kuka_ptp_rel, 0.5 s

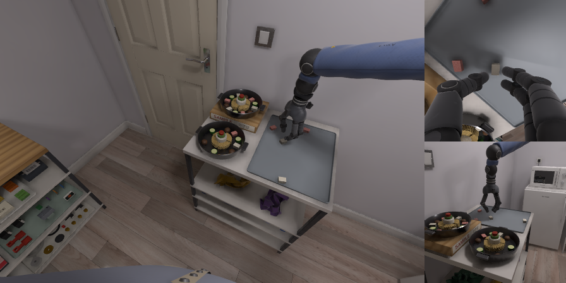R joints 100 21 -120 84 -65 12 -65, 864 -111 77, 0 0 -100, -79 -61 0, 25, tips 0 -24 176, 15 23 178, -15 23 178. Torso joints 726. Camera 133 20 739, 63 22 -75, 32 -95 0

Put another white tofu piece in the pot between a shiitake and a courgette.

PTP_REL {A1 -1.08, A2 -0.12, A3 -0.30, A4 -0.49, A5 0.74, A6 -0.69, A7 -0.21}
GRIP(32.1)
SET_thumb({thumb_x 0.0, thumb_y -3.9, thumb_z 1.0})
SET_index({index_x 0.0, index_y 4.1, index_z -0.1})
SET_middle({middle_x 0.0, middle_y 2.9, middle_z 0.1})
